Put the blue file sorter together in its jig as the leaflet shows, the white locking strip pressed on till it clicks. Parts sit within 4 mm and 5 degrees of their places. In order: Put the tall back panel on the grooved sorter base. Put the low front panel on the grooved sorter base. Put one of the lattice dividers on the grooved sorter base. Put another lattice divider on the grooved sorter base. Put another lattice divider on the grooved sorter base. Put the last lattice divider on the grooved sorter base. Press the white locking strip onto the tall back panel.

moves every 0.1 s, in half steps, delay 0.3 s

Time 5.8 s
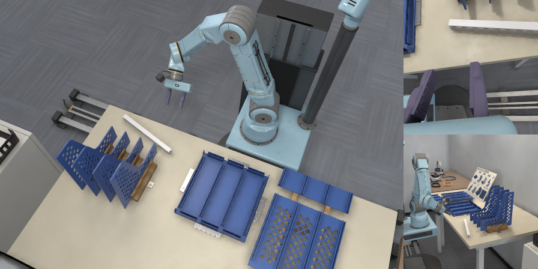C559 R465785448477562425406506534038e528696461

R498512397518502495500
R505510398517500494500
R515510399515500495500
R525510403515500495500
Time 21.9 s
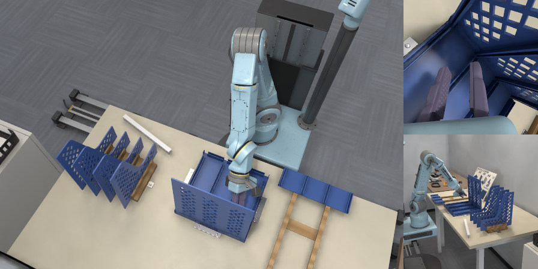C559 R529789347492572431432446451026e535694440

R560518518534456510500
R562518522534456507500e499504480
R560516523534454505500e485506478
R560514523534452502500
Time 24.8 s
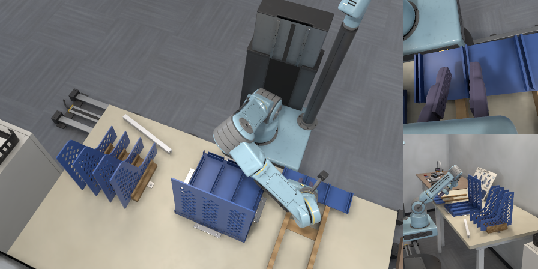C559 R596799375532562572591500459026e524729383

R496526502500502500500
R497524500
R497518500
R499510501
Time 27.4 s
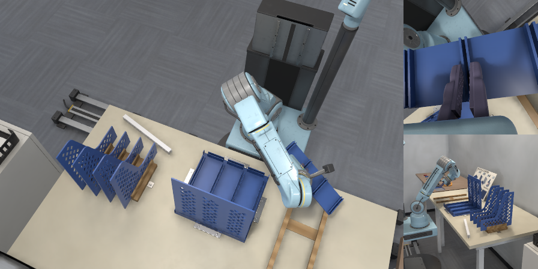C559 R586773378538565566559538429010e530707408

R465466508517540538500
R466474510517540538500
R465484508517540538500
R464492510515540536500
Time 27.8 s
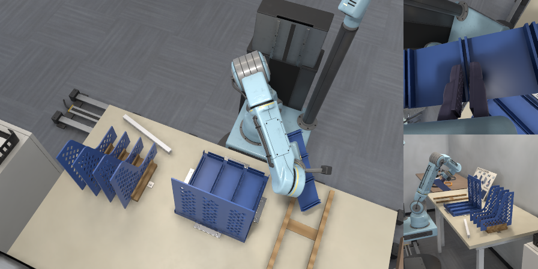C559 R578760380540568562517561423010e538698423

R464500510517540538500
R464508510517540538500
R464516510517540538500
R462520511517540538500
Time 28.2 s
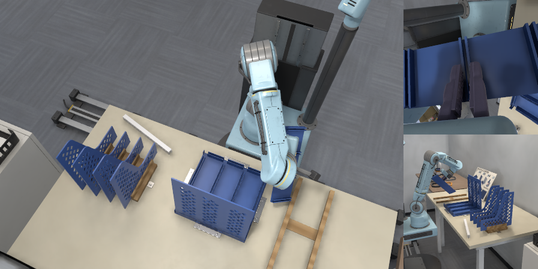C559 R571757382539571559481569430010e542695428

R462524511515538539500
R462526511514540538500
R462530511515540536500
R459536511517540538500
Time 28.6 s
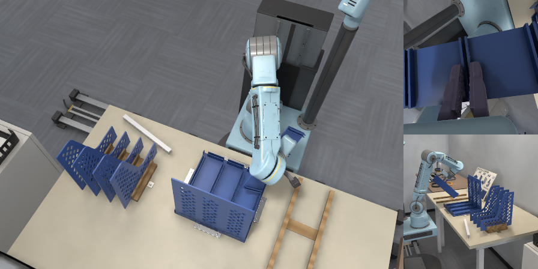C559 R563760384536574557443566451010e545694431

R459542514517540538500
R459542514515538539500
R459546514515540539500
R459550514515540539500e478506488
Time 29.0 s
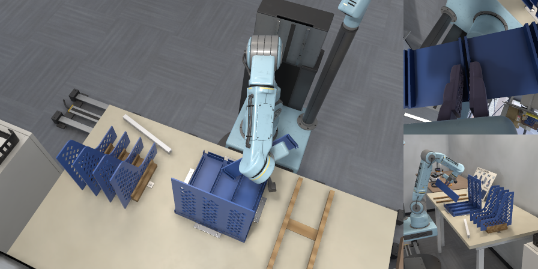C559 R555767386532576556415550481010e545694431

R459548514515540536500e477508487
R462550514514538535500
R469552512512532531500
R478548506509522522500
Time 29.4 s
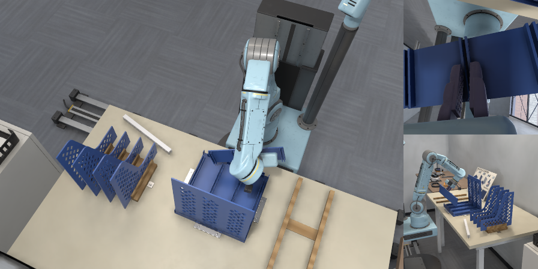C559 R546777390527578556404524513010e543695429

R489542503505510510500
R499528501500502503500
R500512500
hold
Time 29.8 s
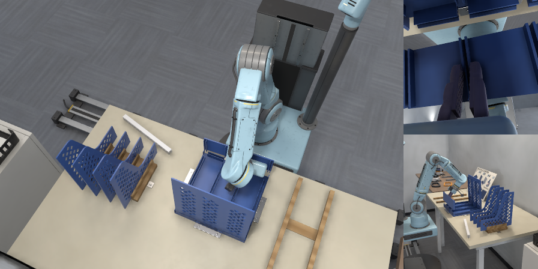C559 R539788392524578558407501538010e538697425

hold
hold
R500502500
R500508500499502501500
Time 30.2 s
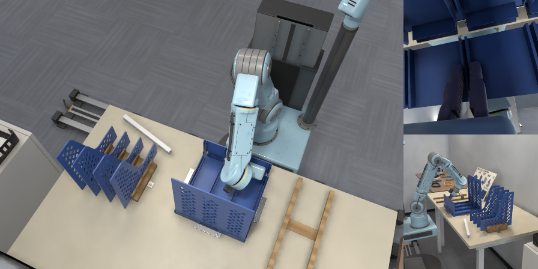C559 R539792392524578558408499539010e537698423

R500510500
R500510500499500501500
R500512500
R500512500
R500512500
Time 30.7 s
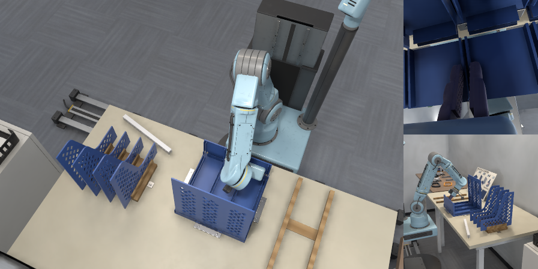C559 R539794392524579557408499539010e536698422

R500510500
R500510500
R500510500
R500510500
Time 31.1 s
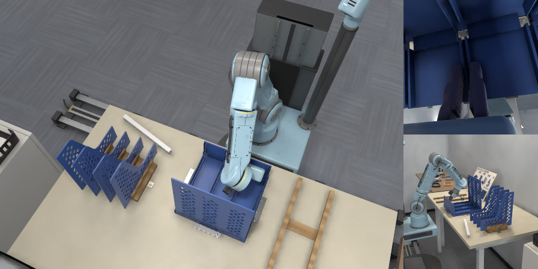C559 R539796392523579557408499539010e535699421

R500512500
R500512500
R500510500
R500510500
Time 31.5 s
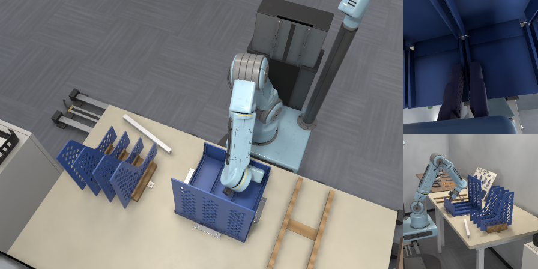C559 R539799392523579557408499539010e535700419

R500510500
hold
R500500500
hold
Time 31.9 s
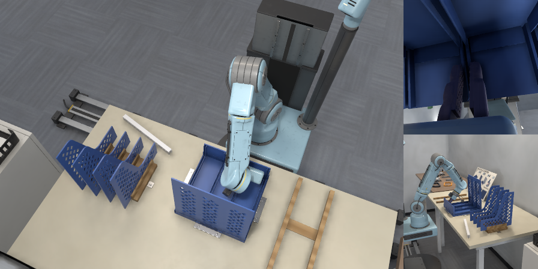C559 R539801392524579557408499539010e533701418

hold
hold
hold
hold
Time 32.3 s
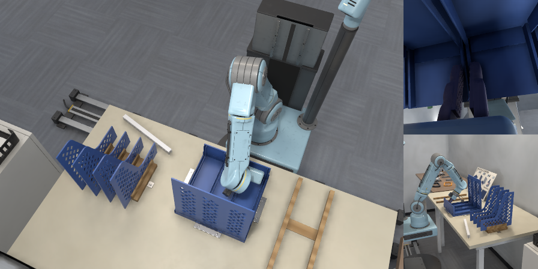C559 R539801392524579557408499539010e533701418

R500500500500500500514
hold
hold
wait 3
R500500500
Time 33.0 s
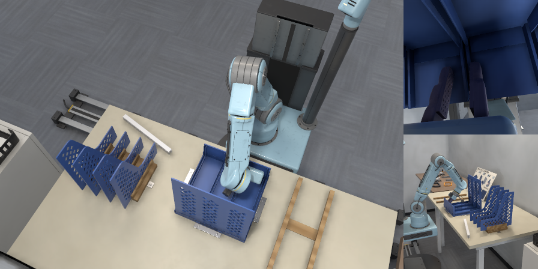C559 R539801392524579557408499539024e533701418

R497500500
R494494497
R491478492
R487460491497500500500
R480448489494500503500
R466438490488500507500
R447428489478500509500
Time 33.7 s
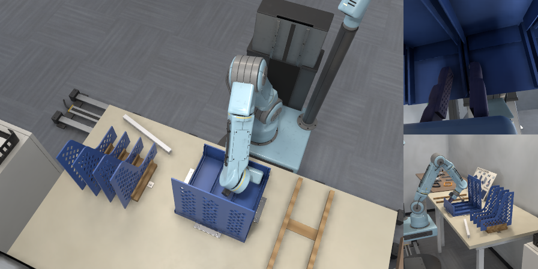C559 R538799391524579557408499539024e534700419

R432422491472500512500
R425420490468500514500
R423420488468500514500
R425426490468500514500
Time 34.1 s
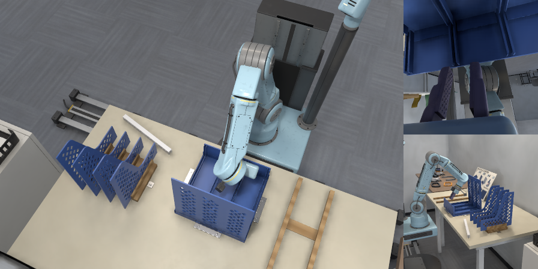C559 R530785389520585548408499539024e540696428

R423432488468500514500
R420438489467500515500
R419448487467500515500
R419454487465500517500
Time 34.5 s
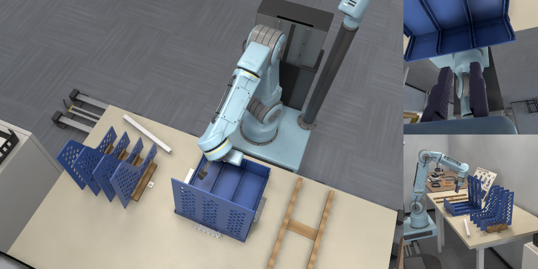C559 R514768387511596526408500540024e547692439

R419460487465500517500
R417468486464500515500
R416474487464500515500
R415478489462500517500
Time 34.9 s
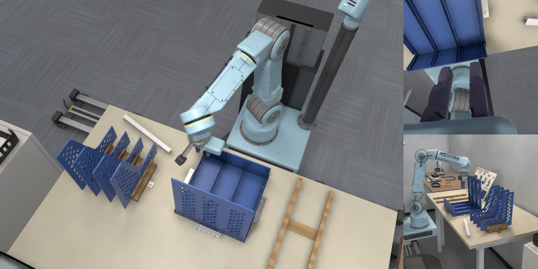C559 R496756384499600501408499540024e550691444

R417480486464498515500
R416480487464500515500
R418480489464500515500
R419480490462500517500
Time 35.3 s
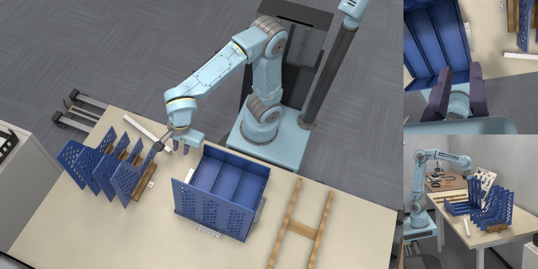C559 R478749382488596474408499540024e548691445

R419484490462500517500
R419484493464500515500
R423486491465500514500e454510509
R430494487468500514500
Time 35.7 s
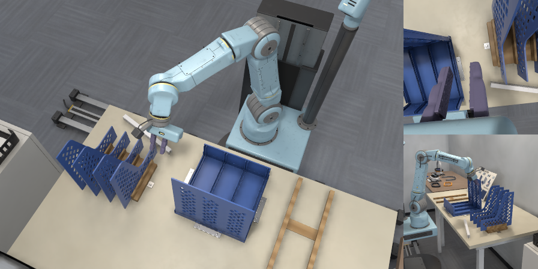C559 R460744379477583450408499540024e542692445

R443504482476500511500
R466516471
R486518474496500502500
hold
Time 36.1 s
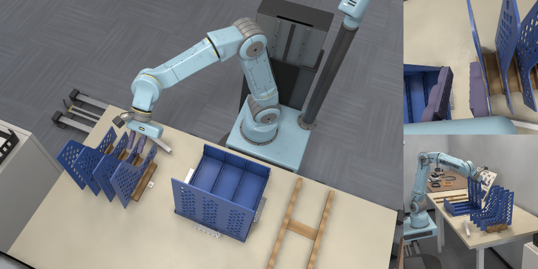C559 R444741378469566431408499540024e532694446

hold
hold
R500502500
R498506493
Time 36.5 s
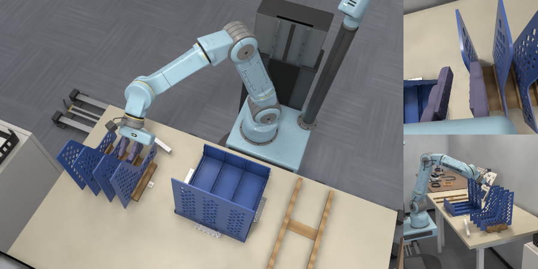C559 R439743373467561428408498540024e527696445

R495514479501498501500
R490522466
R487530461
R487530464
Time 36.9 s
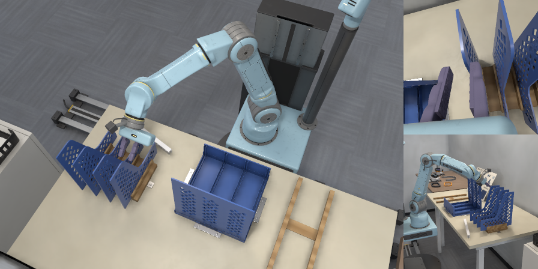C559 R439744372467561428408498540024e527696445

R491524472499500501500
R495516482
hold
hold
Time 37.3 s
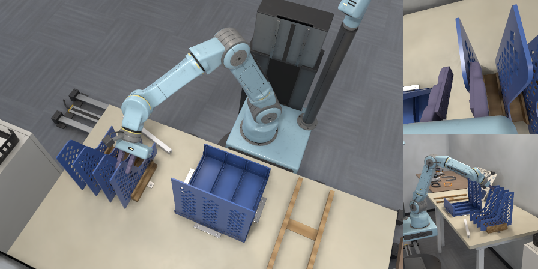C559 R436751364467561428408498539024e520699441

hold
hold
R500500500500500500476
hold
hold
